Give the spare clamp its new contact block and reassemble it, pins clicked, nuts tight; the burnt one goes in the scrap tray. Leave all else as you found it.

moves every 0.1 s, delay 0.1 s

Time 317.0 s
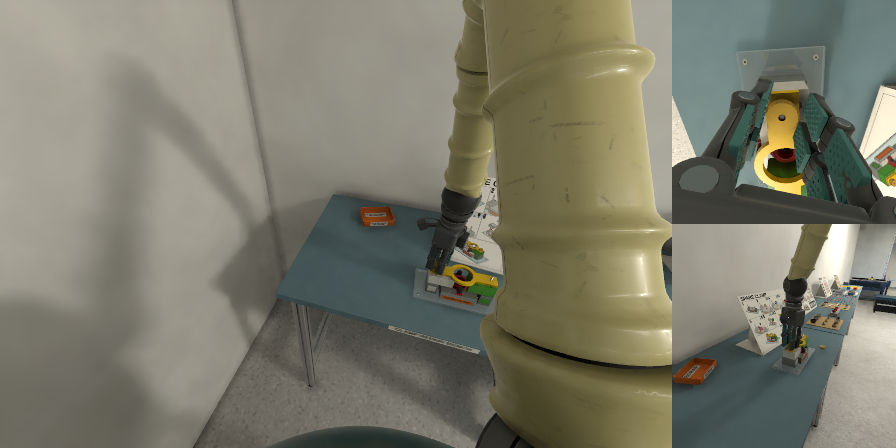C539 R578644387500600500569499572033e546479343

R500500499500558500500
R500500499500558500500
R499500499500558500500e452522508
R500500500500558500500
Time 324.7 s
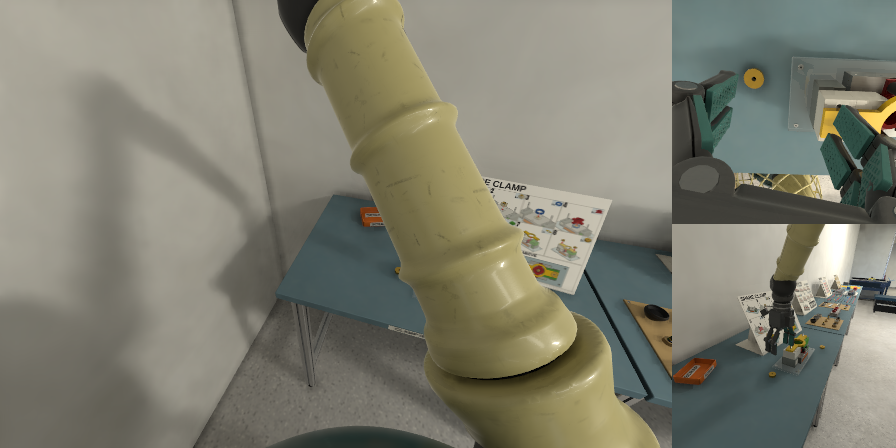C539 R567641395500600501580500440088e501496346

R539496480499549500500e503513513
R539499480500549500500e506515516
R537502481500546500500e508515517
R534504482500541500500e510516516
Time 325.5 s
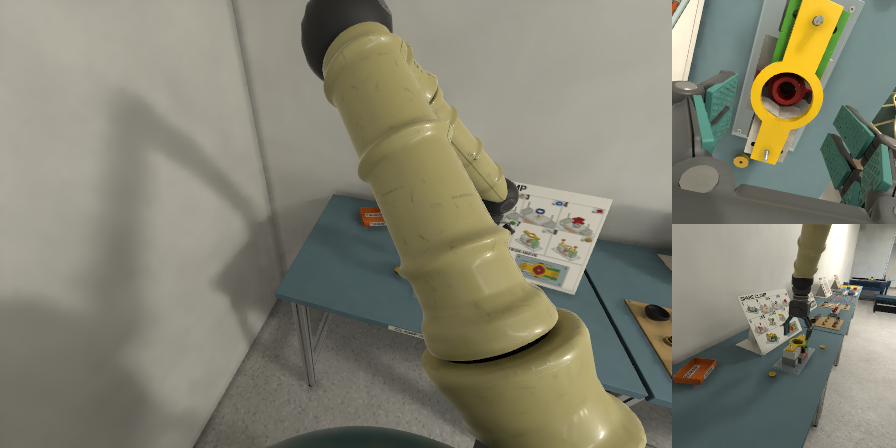C539 R595640381500600500472500404088e506506356

R500500499500500500500
hold
R500500500
R499505500
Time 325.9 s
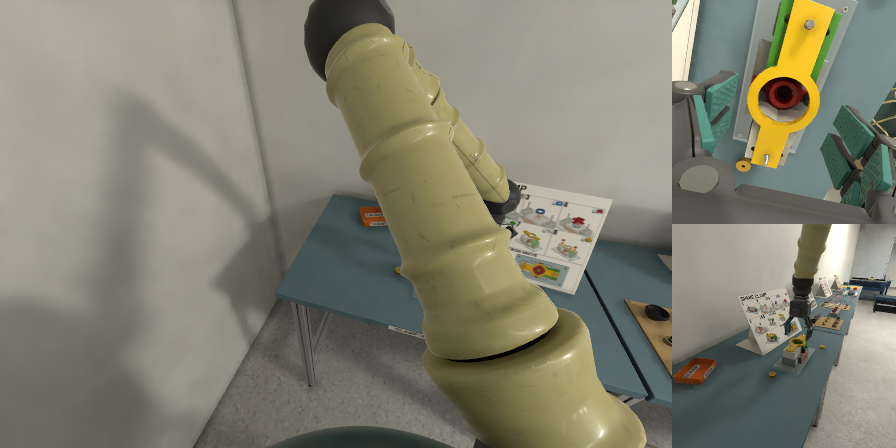C539 R596640381500600500470500405088e506506356

R499511500e502507506
R500516500e504509508
R500517500e506509508
R500513500e505506506
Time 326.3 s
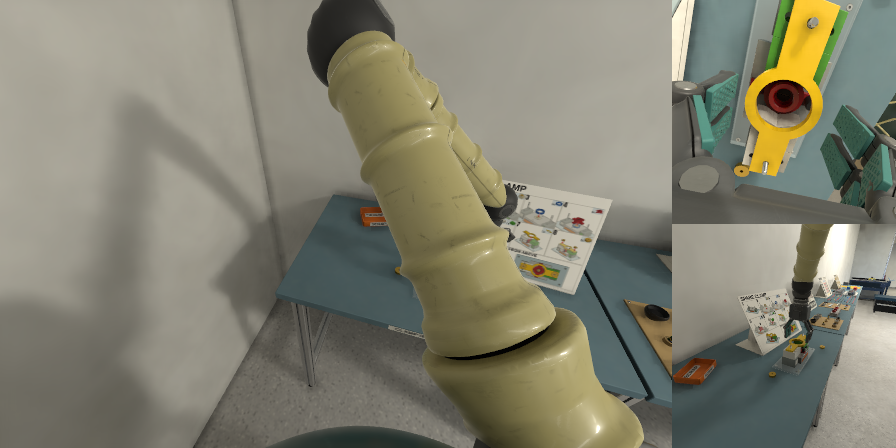C539 R596644381500600500470500405088e507508358

R500508499e503504504
R499504499e502502502
Re501501501
R500500500
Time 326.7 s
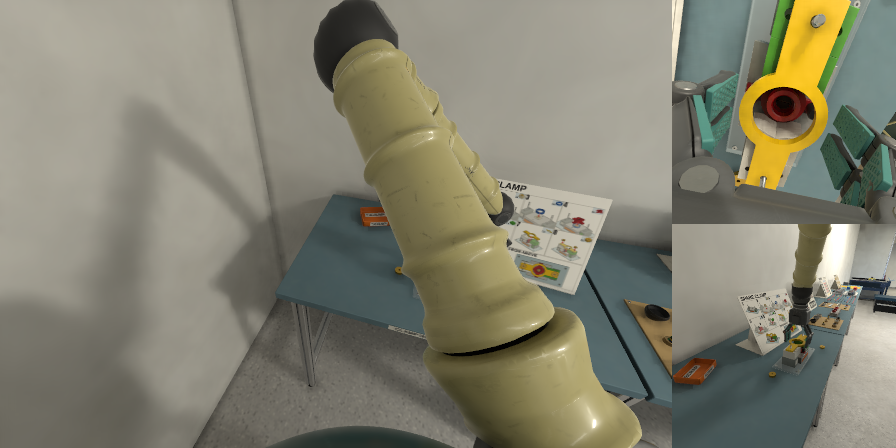C539 R596649381500600500470500405088e509510360

R500500500501500500481
hold
R500499499
hold
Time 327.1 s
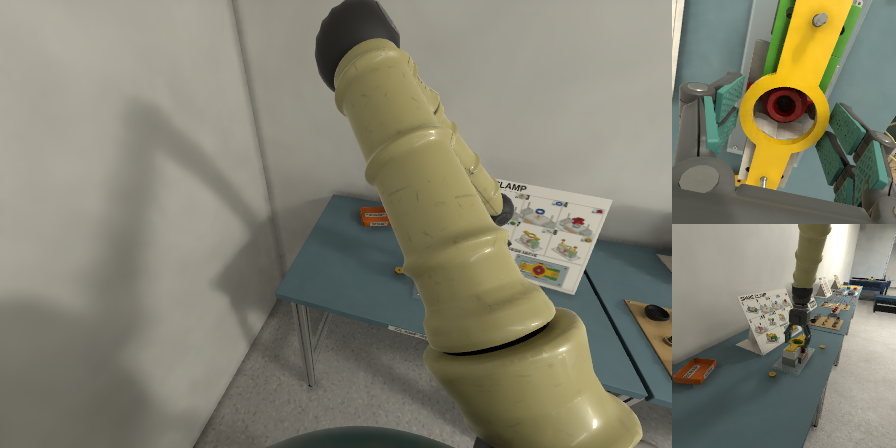C539 R596649381500600501470501405074e509510360

hold
R500499500500500500494
hold
hold
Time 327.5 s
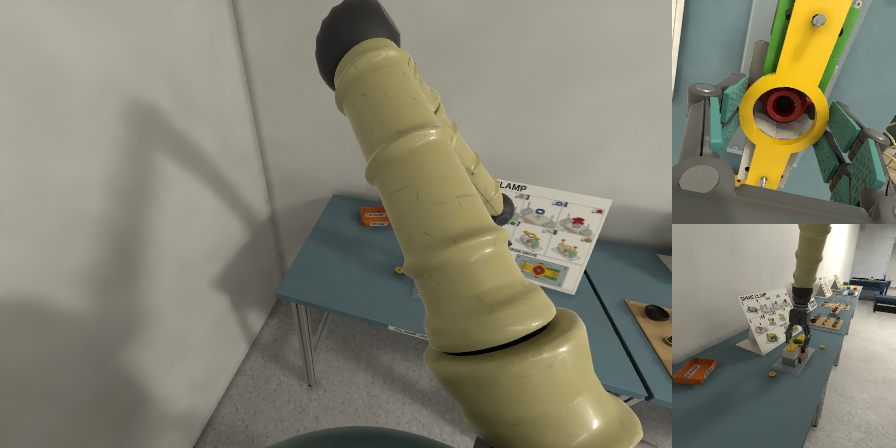C539 R596649381500600501470501405073e509510360

hold
R499497500
R499494500
R500490499
R500487499
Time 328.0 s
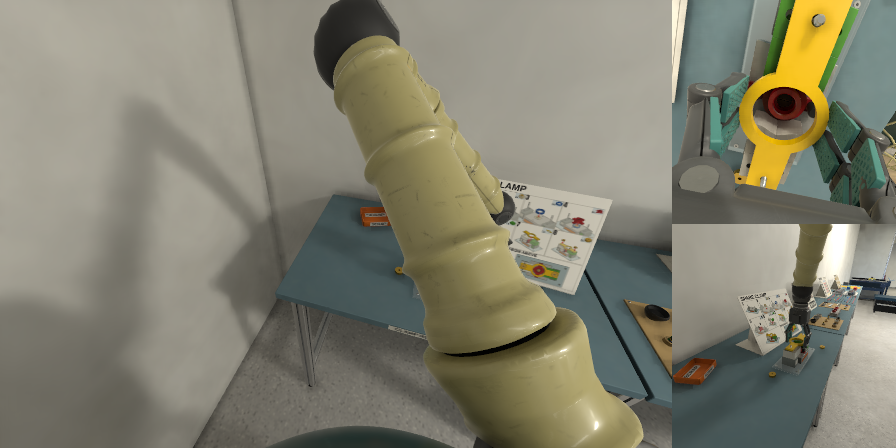C539 R596647381500600501470501405073e509509360

R500483500e492495493
R497481500
R486483502
R472486503
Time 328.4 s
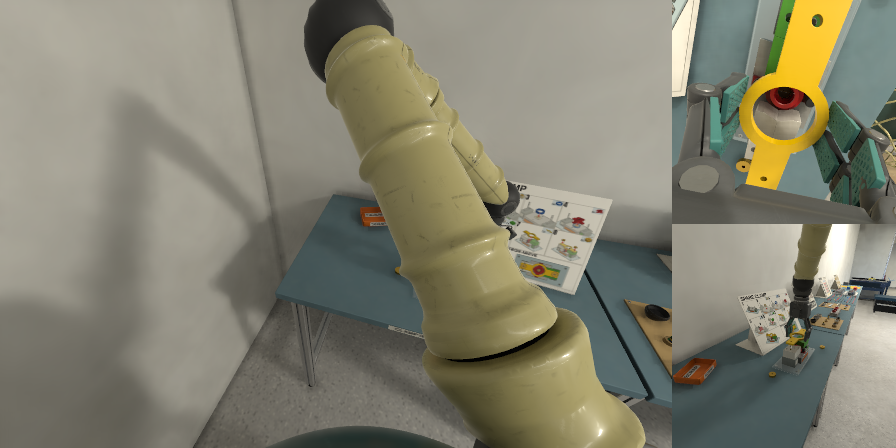C539 R595640381500600501470501405073e506506356

R459492506e461501480
R450498507e459501477
R446505507499500500500e475489476
R447508507e496475476
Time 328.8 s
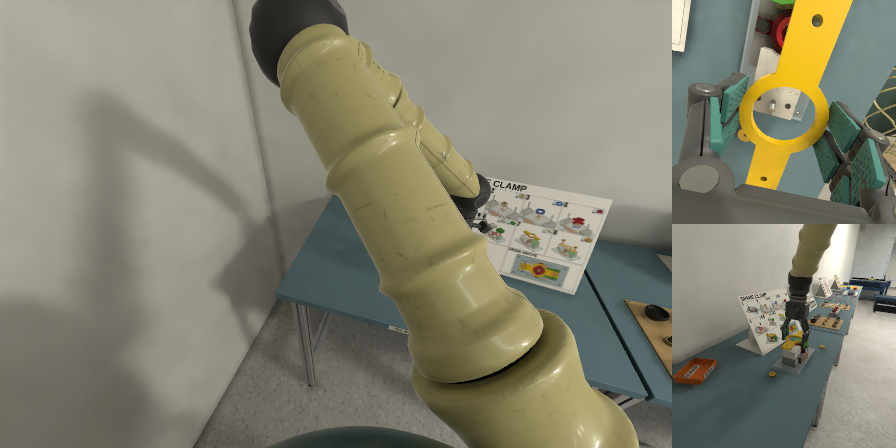C539 R577638384501600501470501405073e492505348

R448512508e508471480
R448515508e514475486
R448520508e515482494
R451525507501500501500
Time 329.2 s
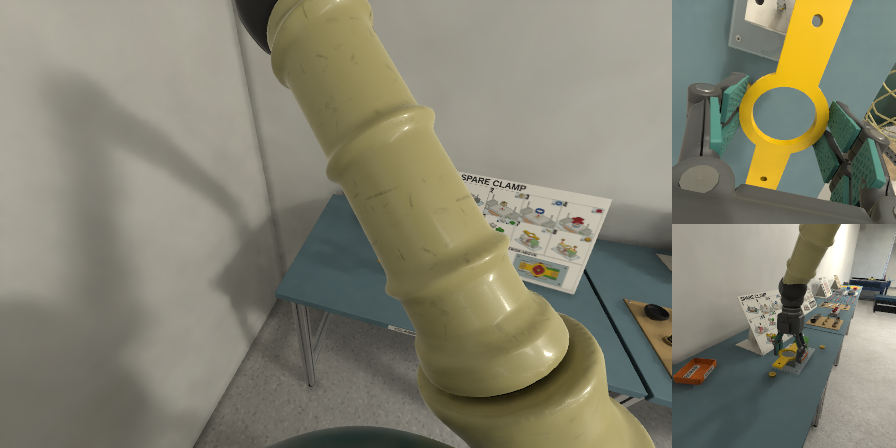C539 R554644387501600500470500405073e492496339

R458532506e502507509
R465537505e510511517
R477537503
R489533501
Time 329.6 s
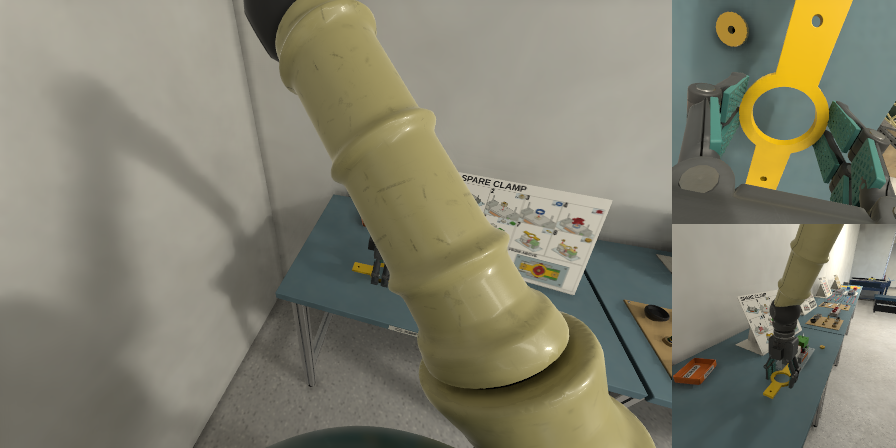C539 R537659389501600500470500405073e493498342

R496524500
R499515500
R500508500
R501505500
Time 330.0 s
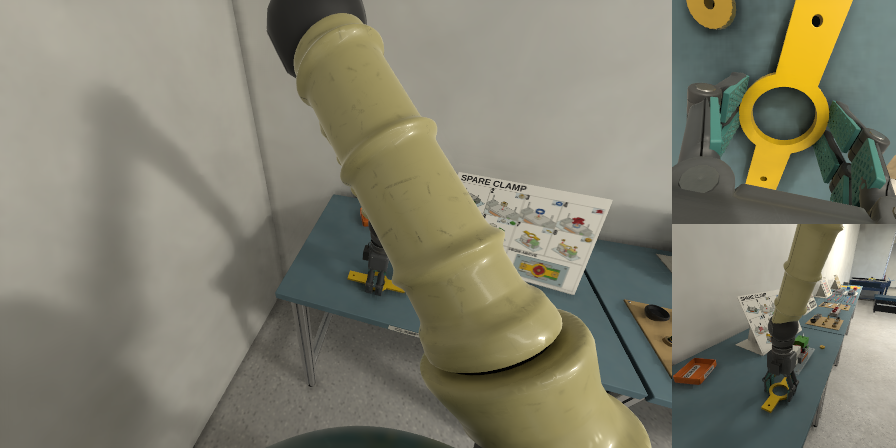C539 R535668389500600500470500405073e497503349

hold
hold
R500500500500500500500
hold
hold
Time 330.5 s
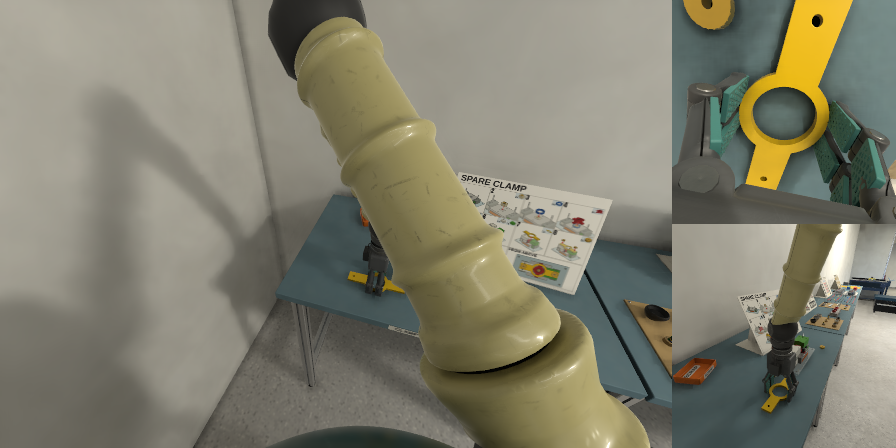C539 R535669390500600500470500405073e497504350

hold
R500500500500500500515
hold
hold
hold
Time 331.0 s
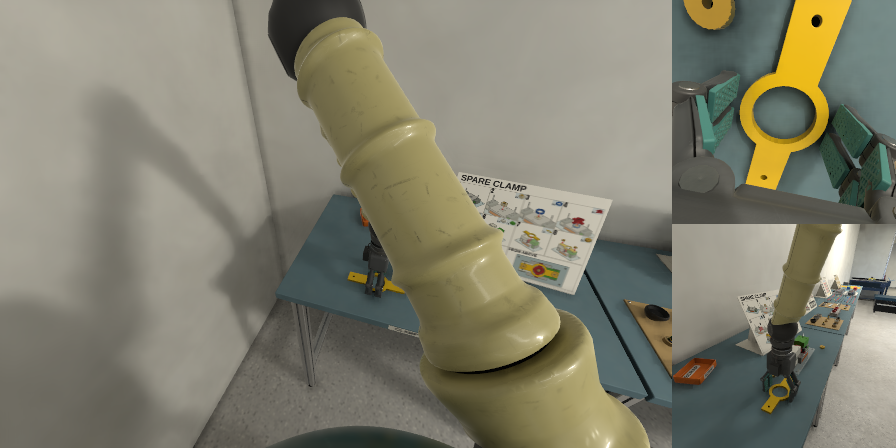C539 R535669390500600500470500405089e497504350

R500498499
R500494499
R500490499501500500500
R500487499
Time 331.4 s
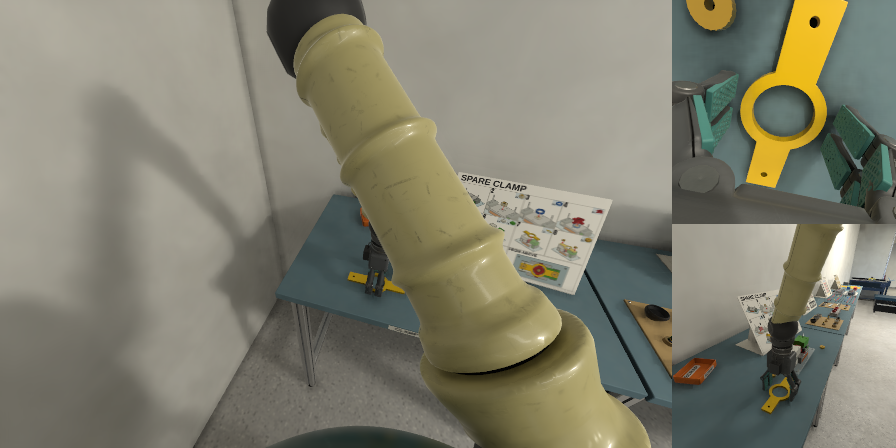C539 R535667389500600500470500405088e496504349

R502484499
R507478499
R517474497500500500478
R532472494
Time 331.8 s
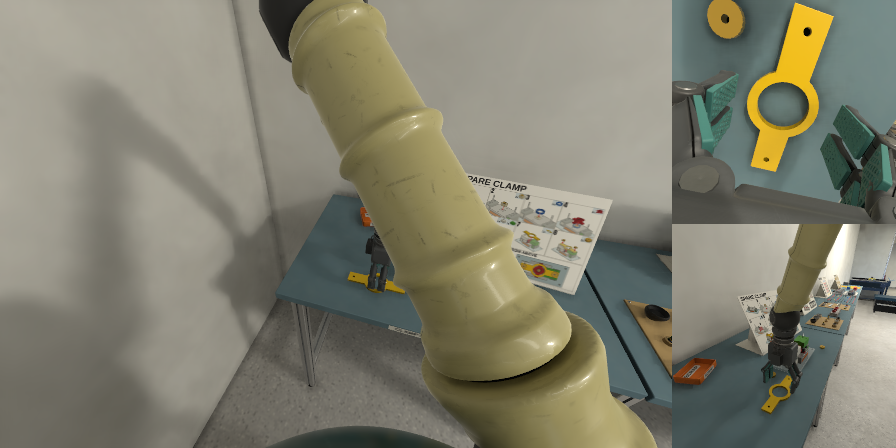C539 R538659389500600501470501405088e496498345

R544474492e523482497
R551479492499500500500e529485501
R553483491e534487504
R553486491e537488505
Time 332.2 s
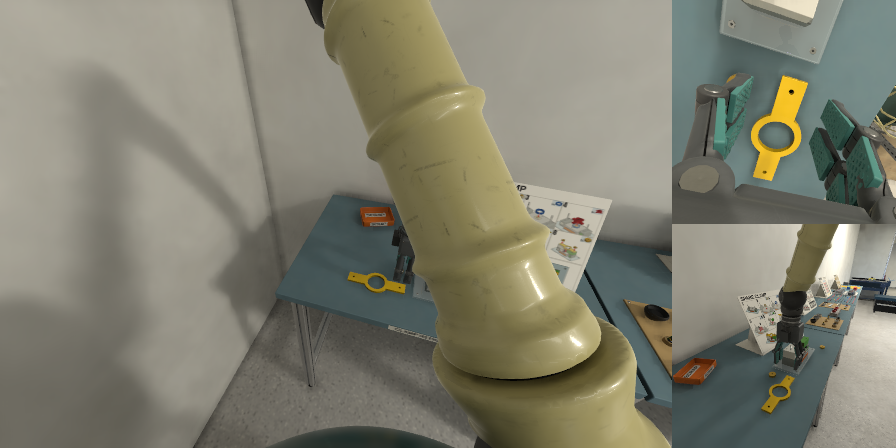C539 R557649386500600501470500405066e506490343

R554488490e537490506
R555490490e538493506
R555492490e539494506
R555493490e539496506
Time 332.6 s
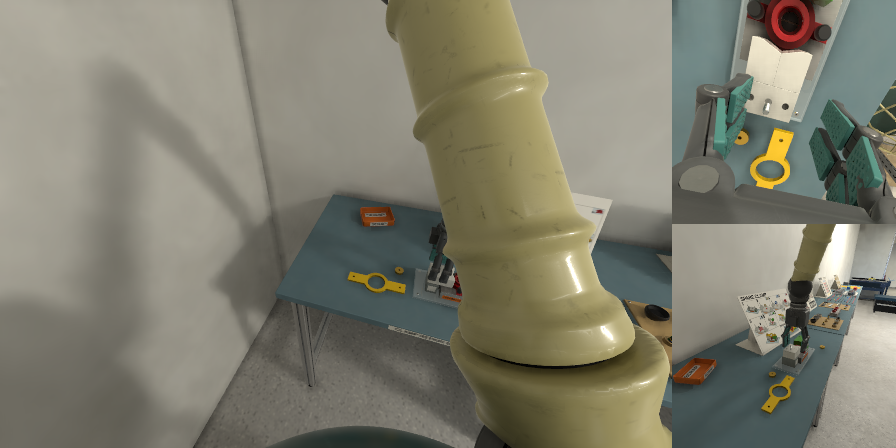C539 R580644382499600500470500405066e524485345

R554494490e538497505
R551495491e536499505
R544496492e530500504
R531497495e520501503
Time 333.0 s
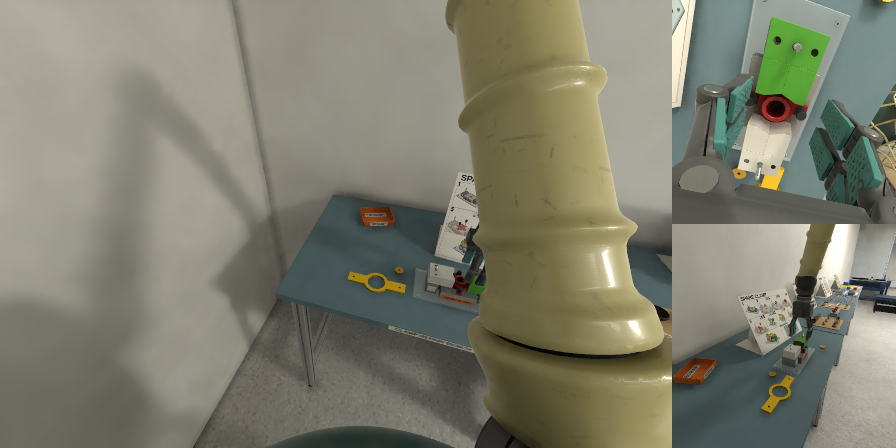C539 R602642378499600500470500405066e541484348

R518498497e510501501
R506499499e503501501
Re499501501
hold
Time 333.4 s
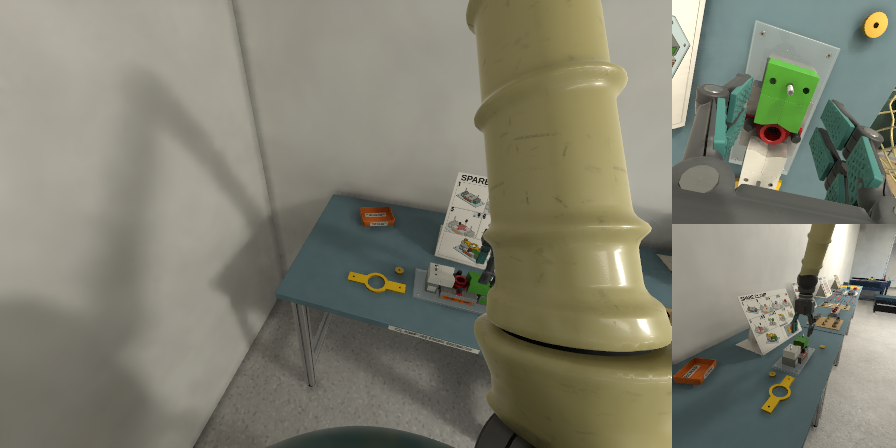C539 R609641377500600500470500405066e548484348

R500500500
R500503500
R500511499
R499519499
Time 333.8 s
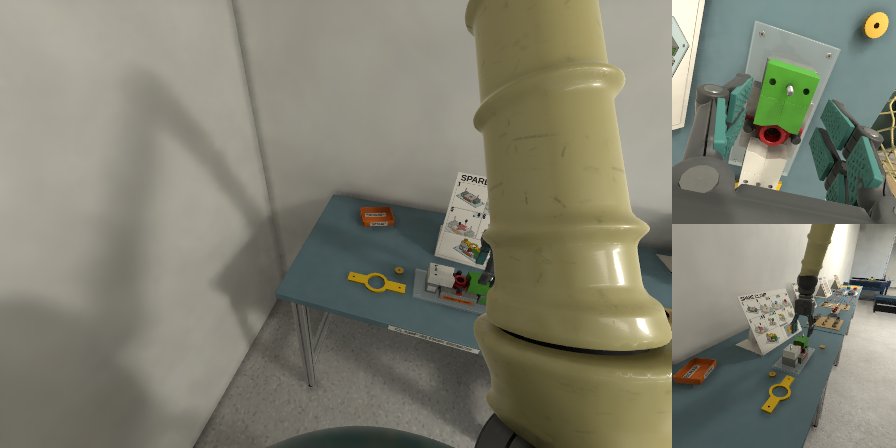C539 R609642377500600500470500405066e548484349

R499524500
R500523500
R500518500
R499511500
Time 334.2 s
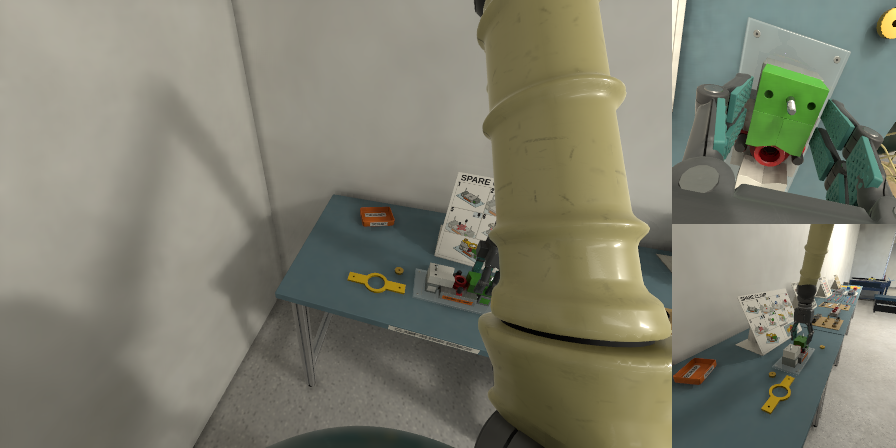C539 R609652376500600500470500405066e555489353

hold
R499500499
R499499499501500500481
hold
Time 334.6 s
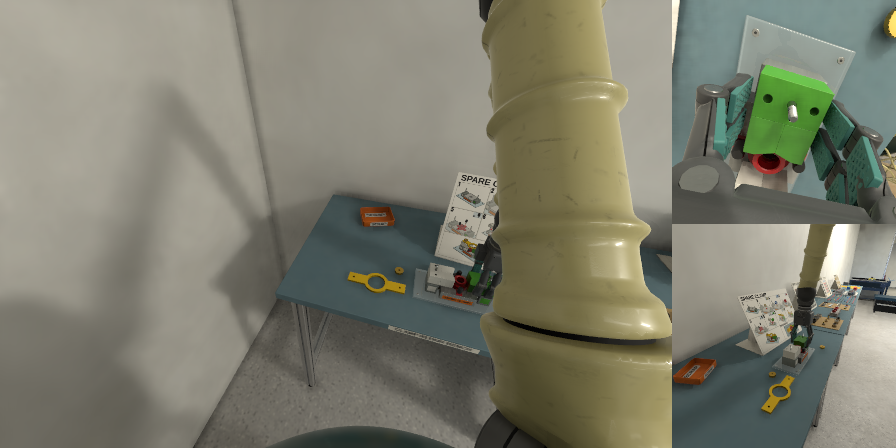C539 R609654377500600500470500405066e557490354

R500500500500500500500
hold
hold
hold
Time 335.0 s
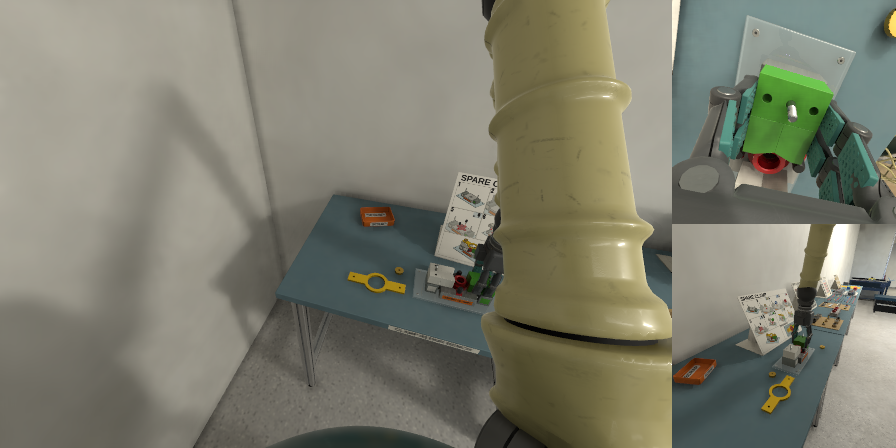C539 R609654377500600501470501405054e558490354

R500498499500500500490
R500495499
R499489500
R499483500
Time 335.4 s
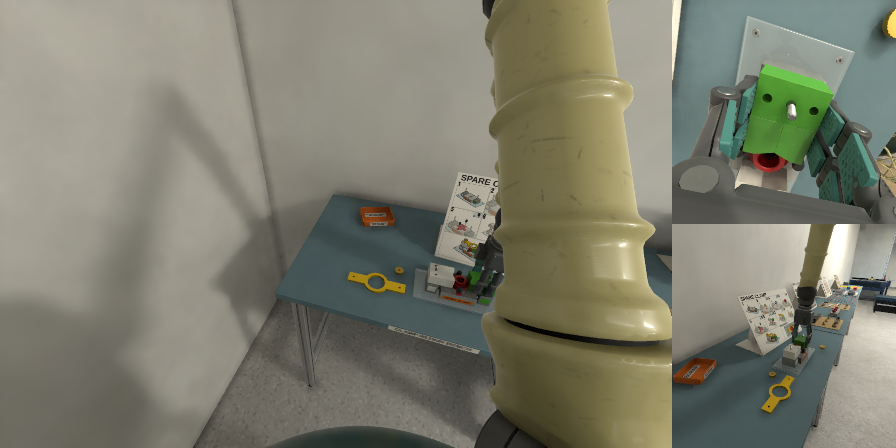C539 R609653376500600501470501405054e558489353

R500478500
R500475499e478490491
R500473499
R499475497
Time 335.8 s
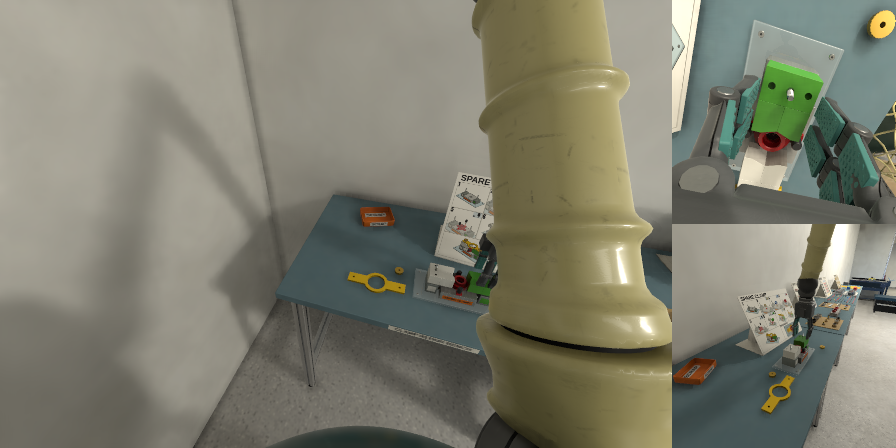C539 R609643377500600501470501405055e551485350

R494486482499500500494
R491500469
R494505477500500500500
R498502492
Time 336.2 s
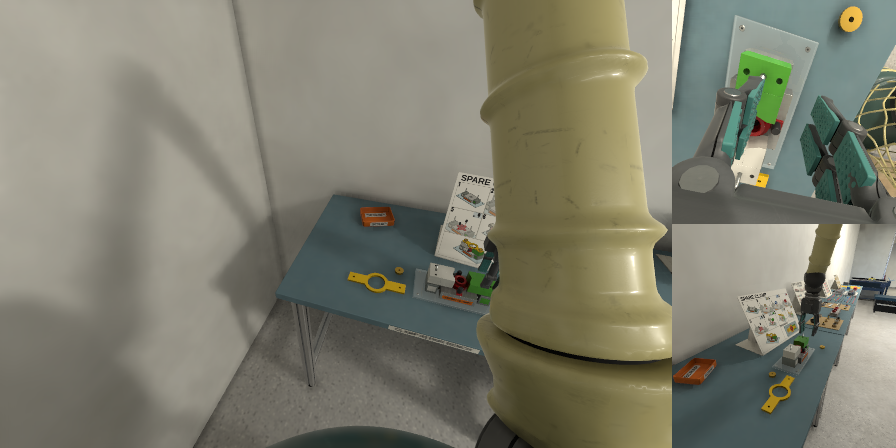C539 R607639368500600500470500405048e547480344

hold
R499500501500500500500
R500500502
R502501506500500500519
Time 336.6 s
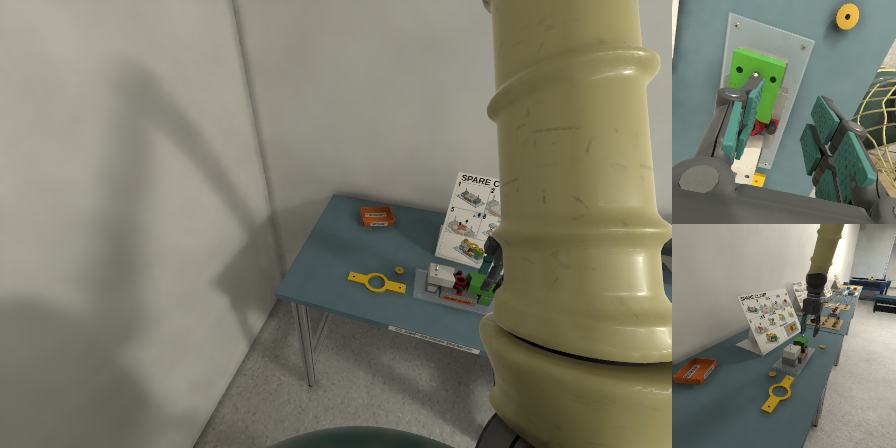C539 R607640368500600501470501405048e549479343

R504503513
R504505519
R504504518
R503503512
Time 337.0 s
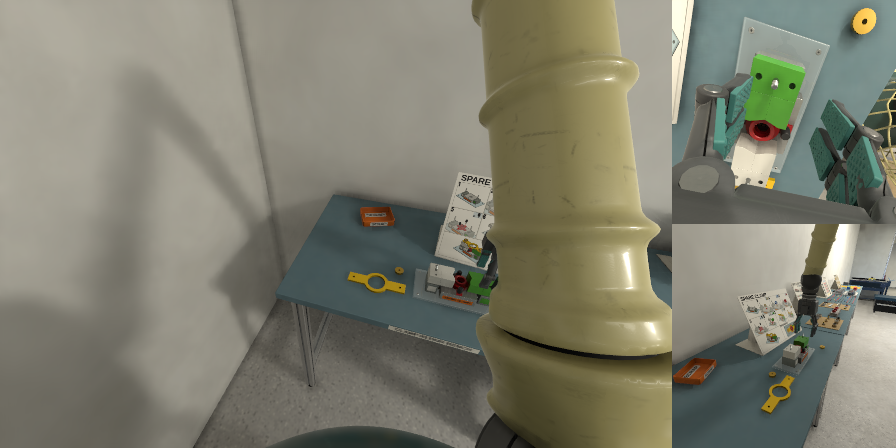C539 R608641374500600500470500405067e548482346

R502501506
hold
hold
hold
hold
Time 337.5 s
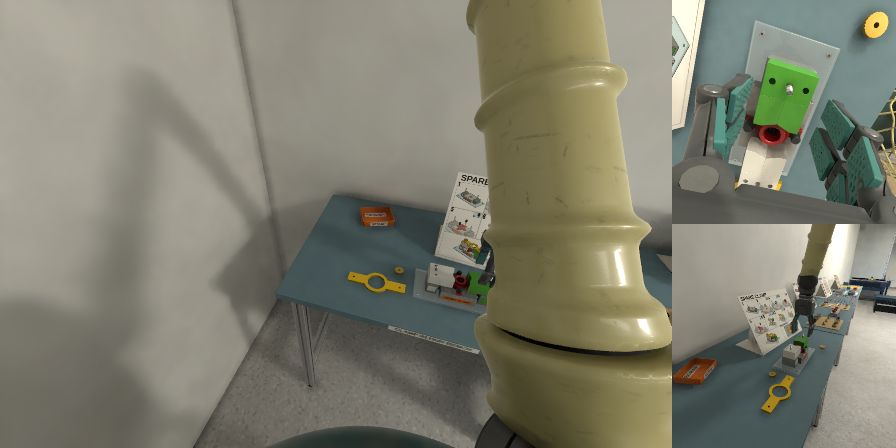C539 R609642377500600501470501405067e548484348

R499508500
R499517500
R499523500
R500524500
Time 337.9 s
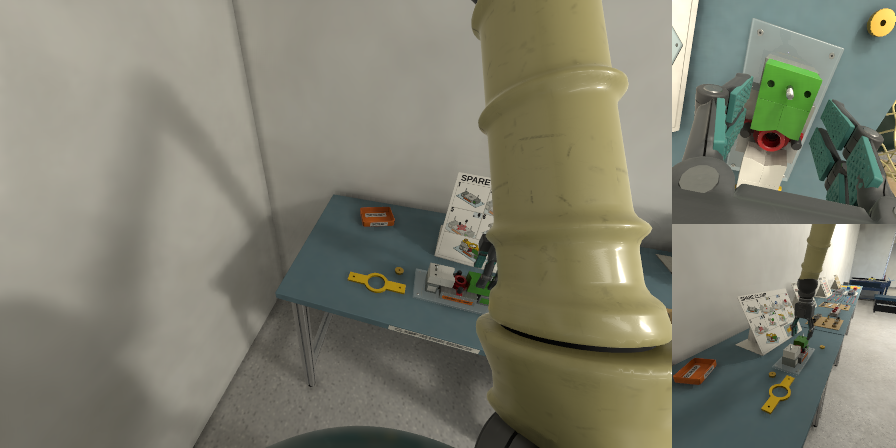C539 R609646377500600501470501405067e551486350

R500519500
R499512500
R499505500
hold
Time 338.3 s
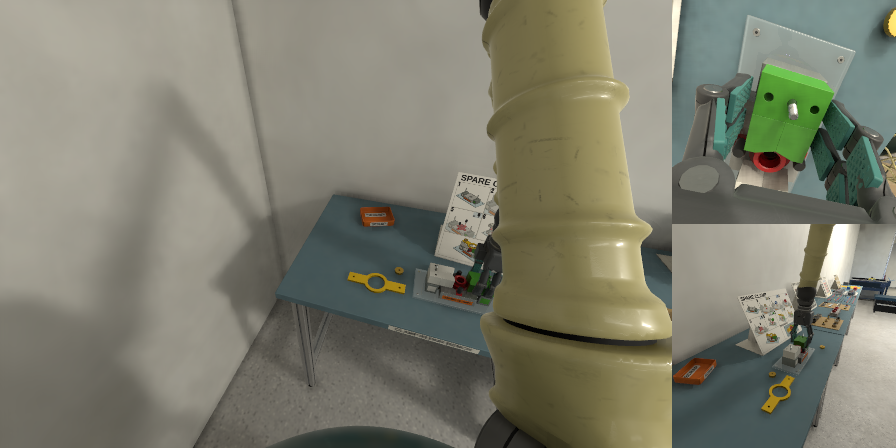C539 R609654377500600500470500405067e557490354

hold
R500500499500500500481
hold
hold
hold
